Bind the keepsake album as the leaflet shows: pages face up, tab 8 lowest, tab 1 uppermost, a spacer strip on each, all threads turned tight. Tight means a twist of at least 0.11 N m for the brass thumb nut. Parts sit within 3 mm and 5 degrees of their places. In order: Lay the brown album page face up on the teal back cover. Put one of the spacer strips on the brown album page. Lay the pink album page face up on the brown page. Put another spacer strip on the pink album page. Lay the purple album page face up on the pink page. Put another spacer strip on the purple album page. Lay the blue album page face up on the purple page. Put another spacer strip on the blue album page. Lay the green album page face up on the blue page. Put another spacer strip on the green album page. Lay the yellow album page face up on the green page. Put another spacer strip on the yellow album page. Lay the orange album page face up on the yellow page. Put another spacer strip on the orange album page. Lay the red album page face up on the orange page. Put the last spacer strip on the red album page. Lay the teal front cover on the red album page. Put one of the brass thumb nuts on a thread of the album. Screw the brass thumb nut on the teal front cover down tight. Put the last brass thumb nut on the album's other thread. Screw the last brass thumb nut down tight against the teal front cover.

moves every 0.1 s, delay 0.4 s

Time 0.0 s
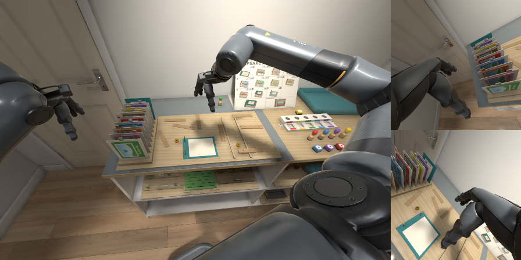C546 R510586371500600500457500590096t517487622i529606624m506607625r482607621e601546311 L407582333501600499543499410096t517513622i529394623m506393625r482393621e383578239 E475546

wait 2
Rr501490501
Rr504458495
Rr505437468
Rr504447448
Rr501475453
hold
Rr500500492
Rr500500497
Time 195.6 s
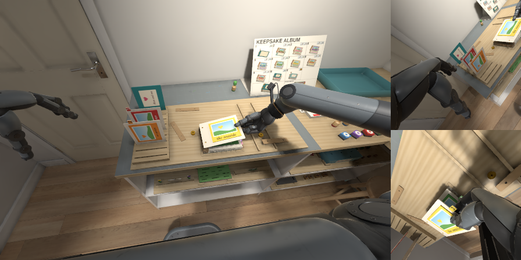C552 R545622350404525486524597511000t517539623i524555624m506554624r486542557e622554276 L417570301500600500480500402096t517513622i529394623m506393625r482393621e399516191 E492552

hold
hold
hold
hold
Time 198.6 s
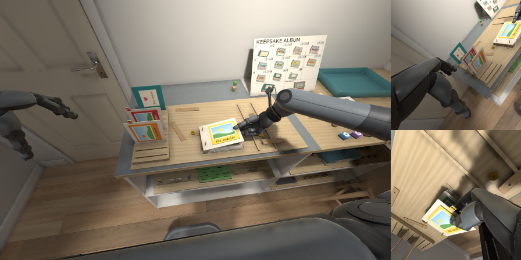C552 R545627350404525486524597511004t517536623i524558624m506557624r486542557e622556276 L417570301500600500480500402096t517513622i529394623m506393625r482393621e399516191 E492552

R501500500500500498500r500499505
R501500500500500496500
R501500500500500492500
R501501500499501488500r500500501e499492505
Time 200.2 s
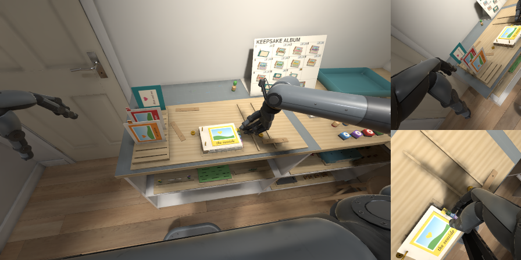C552 R554627351429569490568572510014t517531623i525562624m506562624r487540567e621551279 L417570301500600500480500402096t517513622i529394623m506393625r482393621e399516191 E492552

R517494500508476487500
R518497499508474488500
R519498499509473489500
R519499499511472491500
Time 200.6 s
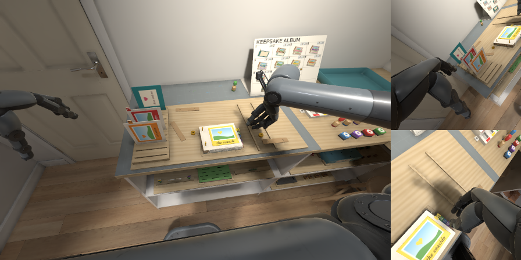C552 R560620351448584488581554525014t517531623i525562624m506562624r487540567e621548280 L417570301500600500480500402096t517513622i529394623m506393625r482393621e399516191 E492552

R520501498512471493500
R520502498512471495500
R520503498512472496500
R521503498512472497500
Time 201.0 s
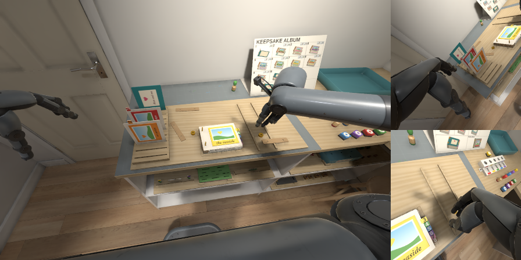C552 R570619351472595484568531567014t517531623i525562624m506562624r487540567e623542272 L417570301500600500480500402096t517513622i529394623m506393625r482393621e399516191 E492552

R522505499512472497500
R523508499510472498500
R525513499507474499500
R526517499505477500500
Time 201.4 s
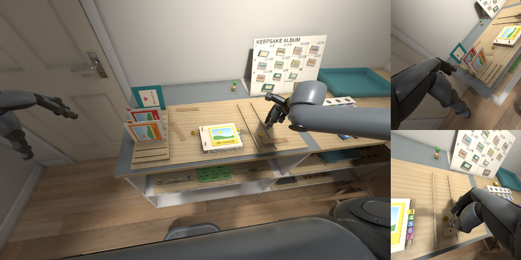C552 R578620351484598491539515591014t517531623i525562624m506562624r487540567e623534264 L417570301500600500480500402096t517513622i529394623m506393625r482393621e399516191 E492552

R523518500503482500500
R518515500501488500500
R510509500500493501500
hold
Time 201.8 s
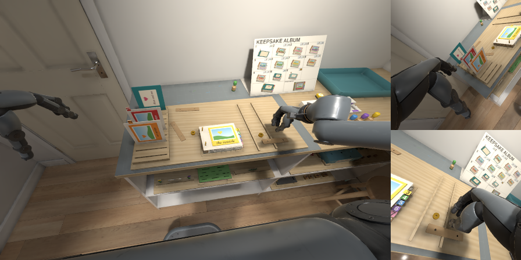C552 R589625350489599499495501600014t517531623i525562624m506562624r487540567e622526257 L417570301500600500480500402096t517513622i529394623m506393625r482393621e399516191 E492552

hold
hold
R501500500
hold
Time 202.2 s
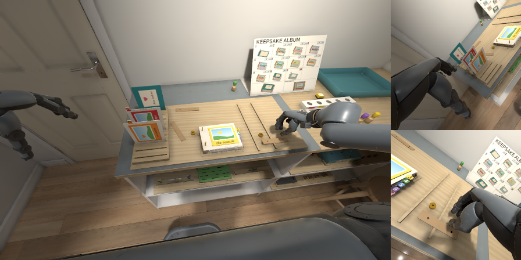C552 R594630350489599498483500598014t517531623i525562624m506562624r487540567e622528258 L417570301500600500480500402096t517513622i529394623m506393625r482393621e399516191 E492552

hold
hold
R500502498t500498500i500502500m500501500
R500506495
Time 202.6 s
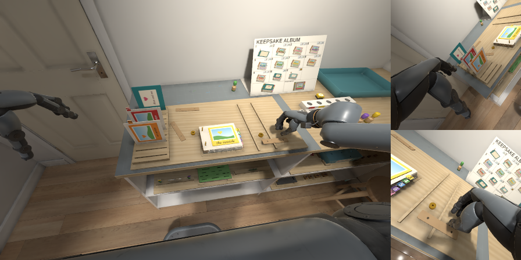C552 R594630350489599498483500599014t517531623i525562624m506562624r487540567e622528258 L417570301500600500480500402096t517513622i529394623m506393625r482393621e399516191 E492552

R501510492
R502512491500499501500m500501500
R501512493
R500512496
R499511498
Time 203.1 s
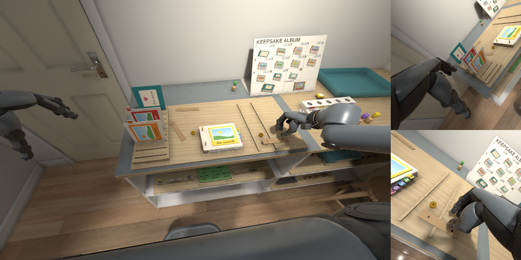C552 R594631349489599498483500599016t517530623i525563624m506563624r487540567e622528258 L417570301500600500480500402096t517513622i529394623m506393625r482393621e399516191 E492552

R499509499
R499505499
R499503499
hold
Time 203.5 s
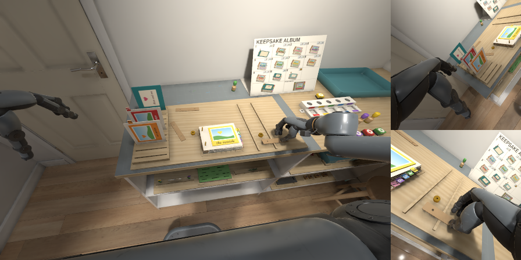C552 R595636346488599498482500598018t517530623i525564624m506564624r487540567e623531258 L417570301500600500480500402096t517513622i529394623m506393625r482393621e399516191 E492552

hold
hold
hold
hold
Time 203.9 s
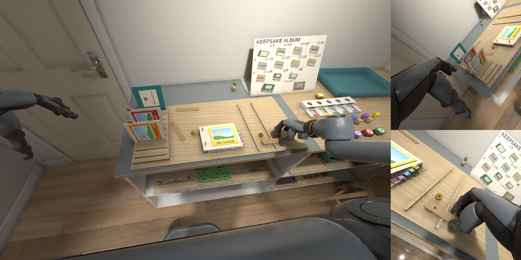C552 R594639346488599498482500598017t517530623i525564624m506564624r487540567e624533258 L417570301500600500480500402096t517513622i529394623m506393625r482393621e399516191 E492552

Rt500501500i500498500m500497500
Rt500504500i500496500m500495500
Ri500496500
Ri500495500m500495500
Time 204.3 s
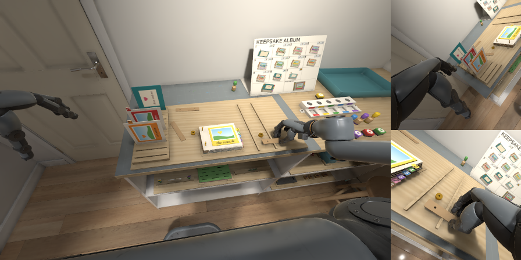C552 R594639346488599498482500598017t517530623i525564624m506564624r487540567e624533258 L417570301500600500480500402096t517513622i529394623m506393625r482393621e399516191 E492552

Rt500504500i500495500m500500499
Rt501505500i500495500
Ri499494500m500501500
Rt501506500i499494500
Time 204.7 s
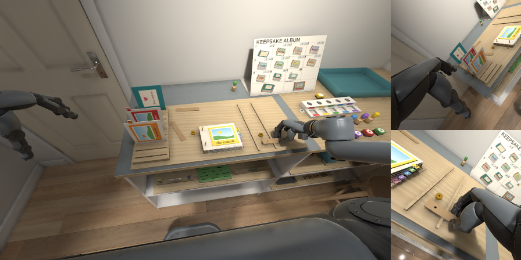C552 R594639346488599498482500598012t516532623i525561625m506560625r487540567e624533259 L417570301500600500480500402096t517513622i529394623m506393625r482393621e399516191 E492552

Rt500507499i499494499
Rt501504499i500496499m500499500
Rt501508497i500495497m500497498r500500498
Rt502512496i500494497m500495498r500500497
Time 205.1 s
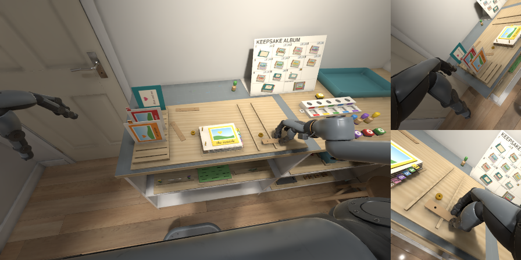C552 R594638346488599498482500598009t516533624i524557625m506560624r487540567e624532259 L417570301500600500480500402096t517513622i529394623m506393625r482393621e399516191 E492552

hold
Rr500500497
Rr500500497
R501499501
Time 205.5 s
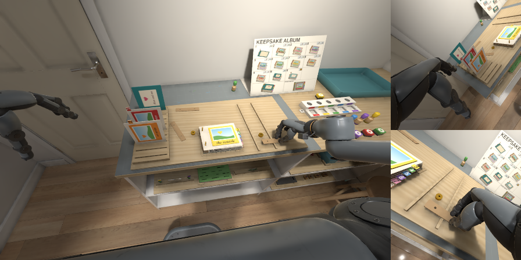C552 R594638346488599498482500598006t516534624i524554625m506560624r487540566e624532259 L417570301500600500480500402096t517513622i529394623m506393625r482393621e399516192 E492552

R501496501r500500497
R501492501
R501489500
R501489500r500501498
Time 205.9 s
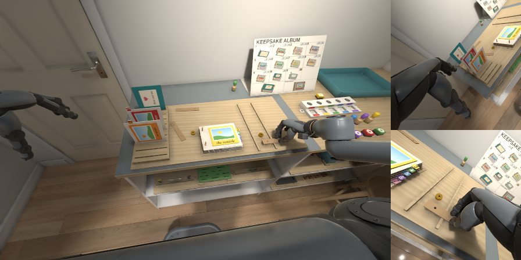C552 R594638346488599498482500598006t516534624i524555625m506559624r487540562e624532259 L417570301500600500480500402096t517513622i529394623m506393625r482393621e399516191 E492552

R500492500
hold
Rr500501498
R500500500
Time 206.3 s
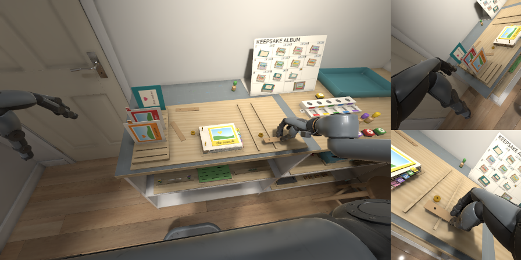C552 R595634346488599498482499598006t516534624i524555625m506560625r487540559e623529257 L417570301500600500480500402096t517513622i529394623m506393625r482393621e399516191 E492552

hold
hold
hold
hold
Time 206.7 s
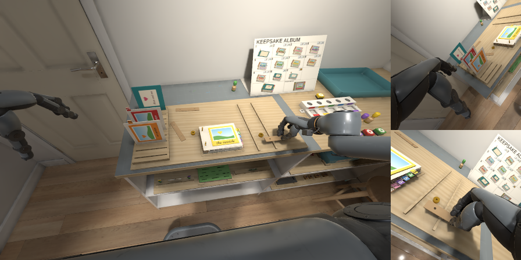C552 R595634346488599498482500598006t516534624i524555625m506560625r487542557e622528257 L417570301500600500480500402096t517513622i529394623m506393625r482393621e399516191 E492552

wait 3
R500499501
hold
hold
R494497500500496500500e499502502
R486492501501492499500e498500503
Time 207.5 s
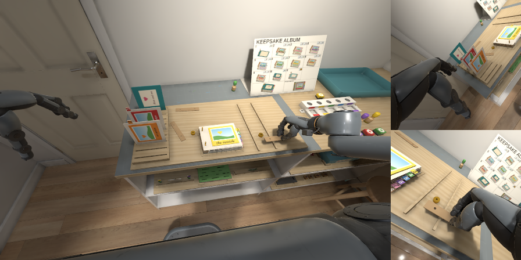C552 R595633346488599498482500598006t516534624i524555625m506560625r487542556e622528257 L417570301500600500480500402096t517513622i529394623m506393625r482393621e399516191 E492552

R473485501501484498500e486479515
R463478502501477497500e477468524
R446475502500468498500e502511510
R431475500499461498500e514535506
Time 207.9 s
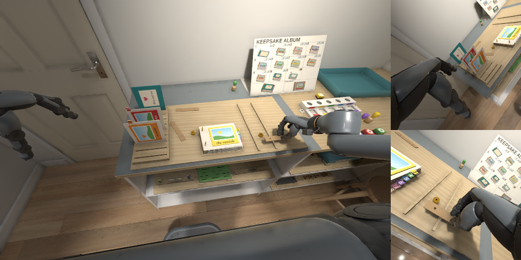C552 R594633347488599498480499598006t516534624i524555625m506560625r487542556e622528257 L417570301500600500480500402096t517513622i529394623m506393625r482393621e399516191 E492552

R429485491496455495500e521557507
R434500485495452489500
R441510488496452486500
R445514496499454486500
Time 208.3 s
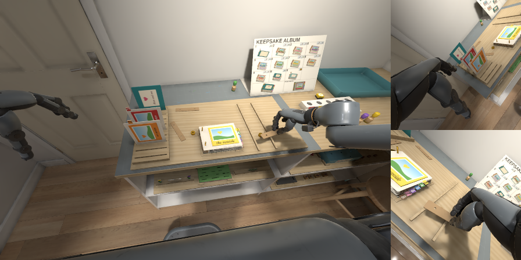C552 R585624350489599502462494592006t516534624i524554625m506560625r487542556e619523260 L417570301500600500480500402096t517513622i529394623m506393625r482393621e399516191 E492552

R446511503502459491500
R447505505502466497500
R450502502501472499500
R451502501501476500500
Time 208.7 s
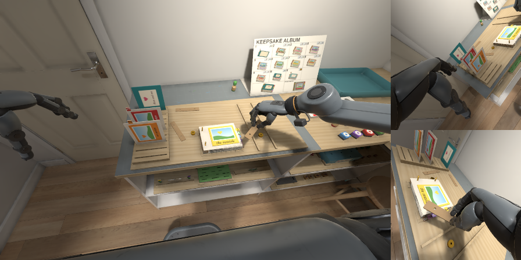C552 R558619347493600498417495555006t516535624i524554625m506560625r487542556e625551269 L417570301500600500480500402096t517513622i529394623m506393625r482393621e399516192 E492552

R455503501501480500500
R459503502501484500500
R469503502500489500500
R479502501500493500500
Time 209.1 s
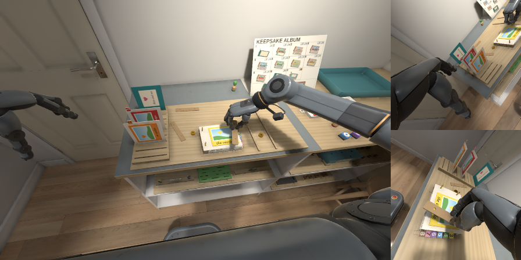C552 R539622348500600499401500514006t516535624i524554625m506560625r487542556e618565282 L417570301500600500480500402096t517513622i529394623m506393625r482393621e399516191 E492552

R489500500
R496499500501499501500
hold
hold
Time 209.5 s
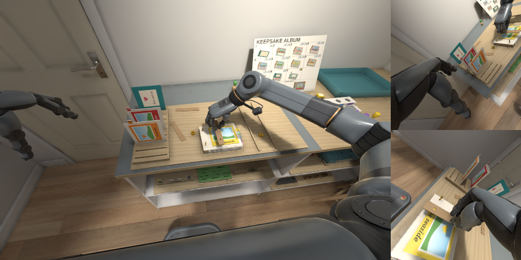C552 R522624349500600500401500489006t516535624i524554625m506560625r487542556e608573295 L417570301500600500480500402096t517513622i529394623m506393625r482393621e399516191 E492552

hold
R495500499499501500500
R489501498499502500500
R484502497500503501500
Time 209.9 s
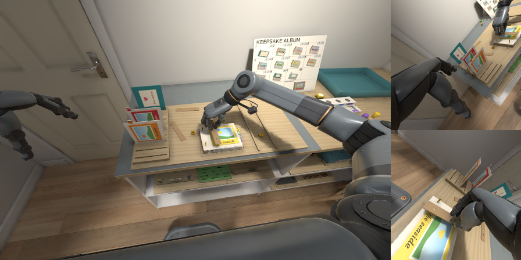C552 R519624349500600500401500486006t516535624i524554625m506560625r487542556e605574297 L417570301500600500480500402096t517513622i529394623m506393625r482393621e399516191 E492552

R481502497500504501500
R483501497499503501500
R486501498
R492502499
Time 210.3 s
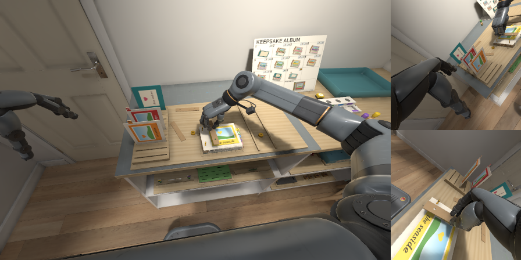C552 R517624349500600499401500487006t516535624i524554625m506560625r487542556e604574297 L417570301500600500480500402096t517513622i529394623m506393625r482393621e399516191 E492552

R497502500
R499501500
hold
hold
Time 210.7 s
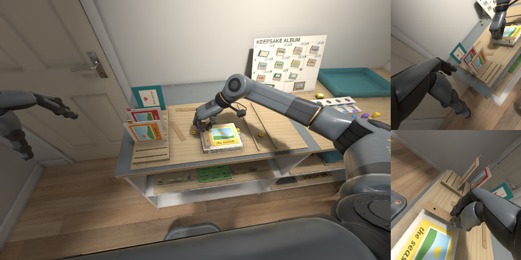C552 R509625348498600499400498491006t516535624i524554625m506560625r487542556e602576299 L417570301500600500480500402096t517513622i529394623m506393625r482393621e399516191 E492552

hold
hold
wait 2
R500501500500501500500
R500502500
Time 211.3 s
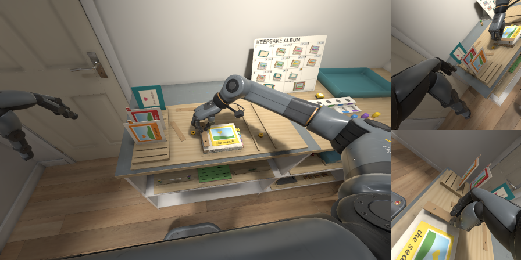C552 R508625348498600499400498491006t516535624i524554625m506560625r487542556e601576300 L417570301500600500480500402096t517513622i529394623m506393625r482393621e399516191 E492552

R500504499
R500505499
R500506500
R500505500
R500504500
R500503500
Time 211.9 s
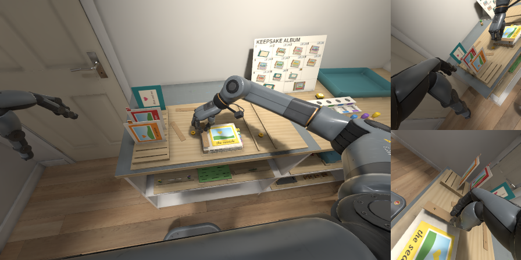C552 R508626348498600499400498492006t516535624i524554625m506560625r487542556e601577300 L417570301500600500480500402096t517513622i529394623m506393625r482393621e399516191 E492552

hold
R500501500
hold
hold
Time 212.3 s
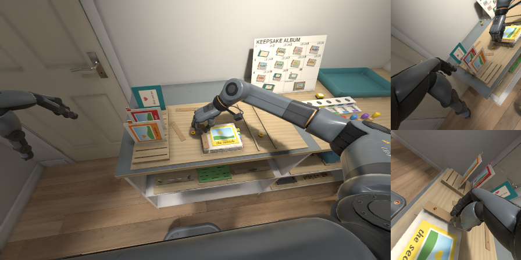C552 R508628347498600499400498492006t516535624i524554625m506560625r487542556e601578299 L417570301500600500480500402096t517513622i529394623m506393625r482393621e399516191 E492552

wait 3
R501503500
R501505500
R500507500
R500506500
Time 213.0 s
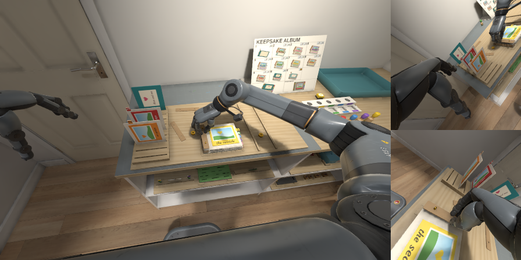C552 R508629347498600499400498492006t516535624i524554625m506560625r487542556e601578299 L417570301500600500480500402096t517513622i529394623m506393625r482393621e399516191 E492552

R500504500
hold
hold
hold
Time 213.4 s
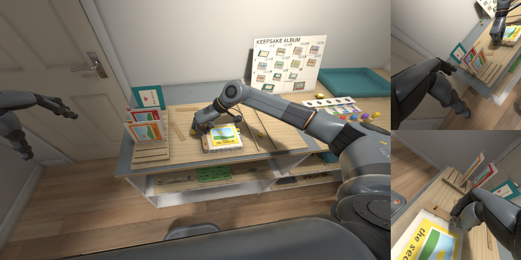C552 R508631348498600499400498492006t516535624i524554625m506560625r487542556e601579299 L417570301500600500480500402096t517513622i529394623m506393625r482393621e399516191 E492552

hold
Rt502511497i500495498m500496498r500501501
Rt502505498i500500499m500499499r500499504
Rt501499499i501507500m500501499r500497507
Rt501497500i501508501m500502500r500498507
Rt501496500i501507500r500500506
Ri500503500
R500499500r500500502
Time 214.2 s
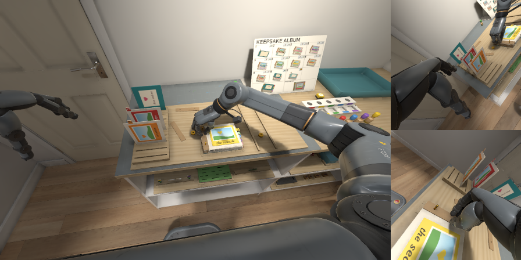C552 R508632348498600499400498492006t516535624i524555625m506560625r487542558e601579299 L417570301500600500480500402096t517513622i529394623m506393625r482393621e399516191 E492552

R500496500
R500490500
R500482500
R500471500
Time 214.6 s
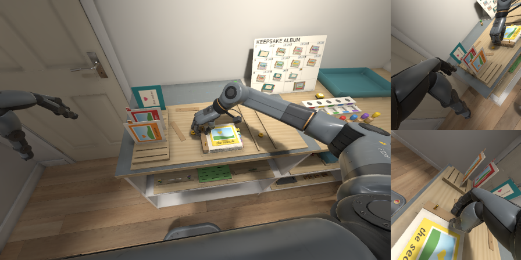C552 R508632348498600499400498492014t517532623i525562625m506562624r487541566e601579299 L417570301500600500480500402096t517513622i529394623m506393625r482393621e399516191 E492552

R500461500
R500456499
R500455499
R500462500
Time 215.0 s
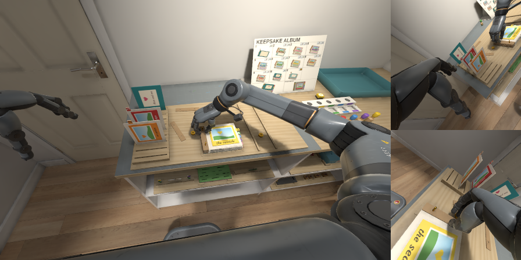C552 R508628348498600499400498492014t517531623i525563625m506562625r487540566e601577299 L417570301500600500480500402096t517513622i529394623m506393625r482393621e399516191 E492552

R500474500
R499485500
hold
R500499500
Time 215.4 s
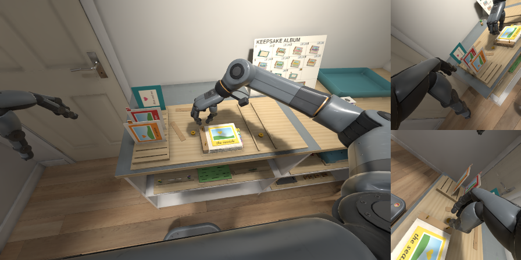C552 R509610347498600499400498492014t517531623i525563625m506562625r487540566e602570301 L417570301500600500480500402096t517513622i529394623m506393625r482393621e399516191 E492552

hold
hold
R500500500
R499498500500501502500
